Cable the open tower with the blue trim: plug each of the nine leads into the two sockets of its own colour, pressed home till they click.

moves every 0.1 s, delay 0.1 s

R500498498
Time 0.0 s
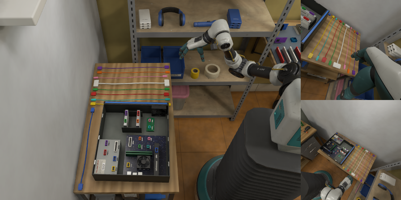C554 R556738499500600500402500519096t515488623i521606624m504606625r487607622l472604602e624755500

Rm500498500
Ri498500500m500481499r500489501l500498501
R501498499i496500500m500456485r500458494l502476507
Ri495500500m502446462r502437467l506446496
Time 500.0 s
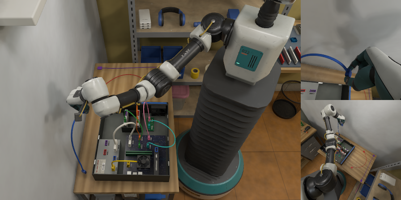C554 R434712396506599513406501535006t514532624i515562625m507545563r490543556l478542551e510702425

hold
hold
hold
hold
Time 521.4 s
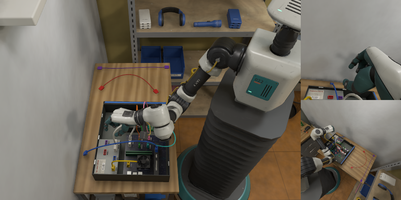C554 R463724379452587489415457530017t515524624i515569625m506543574r490540566l478539559e536745431

hold
hold
hold
hold
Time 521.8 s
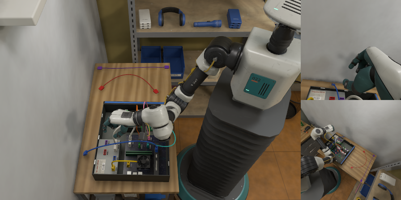C554 R462724378452587488414457528017t515524624i515569625m506543574r490540566l478539559e533745431

hold
hold
hold
hold
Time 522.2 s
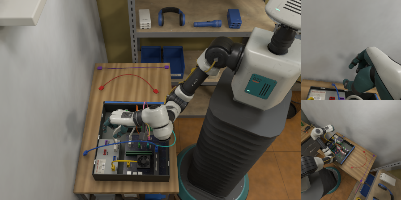C554 R462724378452587488414457529017t515524624i515569625m506543574r490540566l478539559e533745432

hold
hold
hold
R497502498503496499500
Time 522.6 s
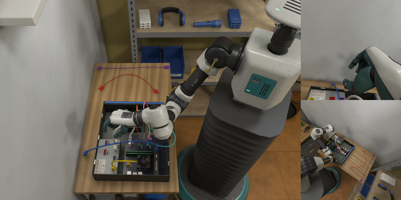C554 R462724378452587488414457529017t515524624i515569625m506543574r490540566l478539559e533745431

R492505496506492498500
R487509494509488497500
R484512493512483496500
R482516493515480495500
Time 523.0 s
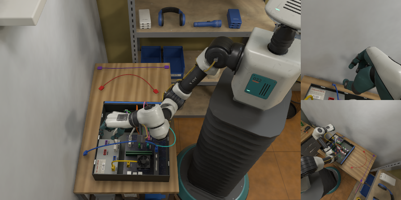C554 R458727376457590491410458513017t515524624i515569625m506543574r490540566l478539559e529743435

R480518494516477494500
R481518496516477493500
R481518499515476492500
R482517501515475491500
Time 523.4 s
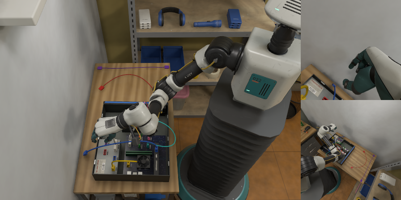C554 R450736374467594500409468475017t515524624i515569625m506543574r490540566l478539559e520736444

R483516504514476491500
R485512507513476491500
R486510509512476491500
R487508511510476491500
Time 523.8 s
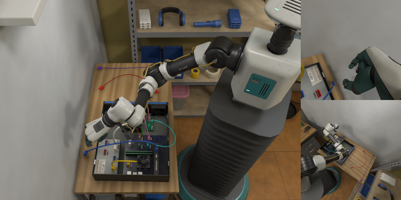C554 R443743377478597510421488440017t515524624i515569625m506543574r490540566l478539559e508724455

R489509512508476492500
R490514511506475495500
R490521509505474498500
R490524508503476501500
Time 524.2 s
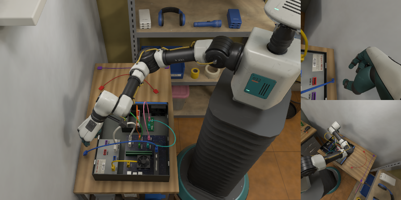C554 R438748382482597514446502416017t515524624i515569625m506543574r490540566l478539559e500708464

R489523508502477504500
R487521510500478506500
R486519511499480507500
R485521513499484507500
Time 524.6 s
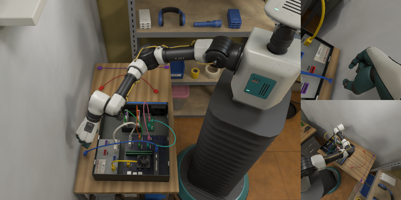C554 R432758386473596509475502403017t515524624i515569625m506543574r490540566l478539559e500705467

R485525512498487506500
R488528509498490505500
R492528505498492504500
R497524502498494502500
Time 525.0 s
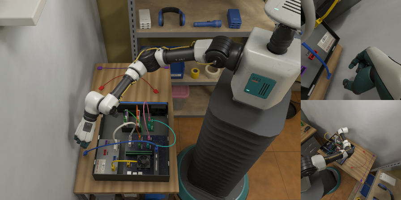C554 R426769390464593501492498400017t515524624i515569625m506543574r490540566l478539559e501708467

R499517501498496501500
R500508500
R501502500500500501500
hold
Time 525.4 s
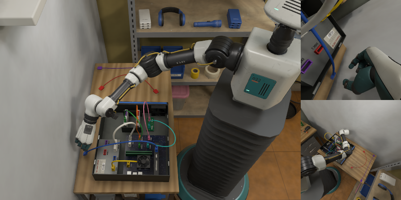C554 R425776390463593497497496400017t515524624i515569625m506543574r490540566l478539559e503713463

hold
hold
hold
R497505501i500501500
R493513502500501499500
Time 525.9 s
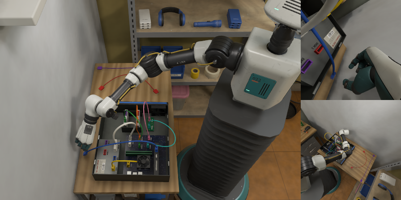C554 R424776390463593498497496400017t515524624i515569625m506543574r490540566l478539559e503713463

R494524500500501497500
R496529497500500497500
R499530495500500497500
R501524495
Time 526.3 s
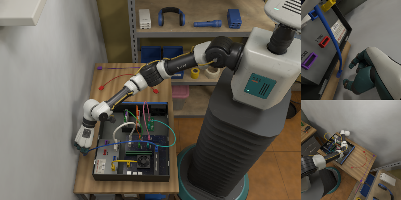C554 R422786390466594497496496400018t515524624i515570625m506543574r490540566l478539559e505719454

R502518497
R502512499
R502506500
hold
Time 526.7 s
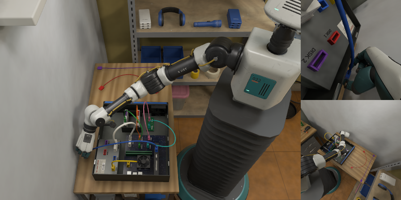C554 R422794389467594498496496400018t515524624i515570625m506543574r490540566l478539559e506723445

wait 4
R502497500
hold
hold
R502497500
hold
Rt500504500i499496500
hold
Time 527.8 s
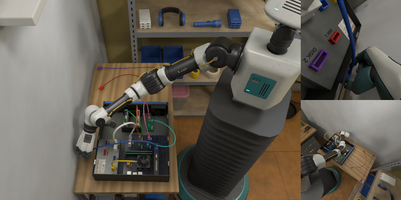C554 R422794389467594498496496400018t515524624i515570625m506543574r490540566l478539559e506723445

Ri500495500
Rt500503500i500495500
Rt500503500i501495500
Rt500503500i501495500
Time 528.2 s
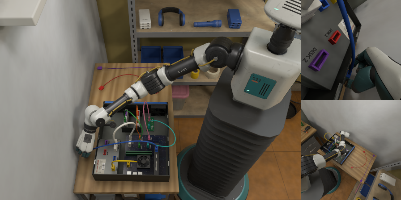C554 R422794389467594498496496400011t515528624i515565625m506543574r490540566l478539559e506723445

Rt500503500i501495500
Rt500503499i500495498
Rt501513496i502487495m500500498r500500498l501500498
Rt502522492i503480491m500500497r500500497
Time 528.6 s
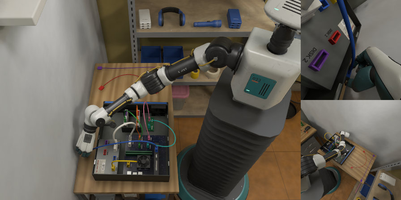C554 R422794389467594498496496400008t515529624i516561626m506543574r490540566l478539559e506723445

Rt503523492i504479492m500500497r500500497l501501497
Rt503523492i504479491m500500497r500500497
Rm500500497r500500497l500500498
Ri502478491m500500497r500500497l500500498
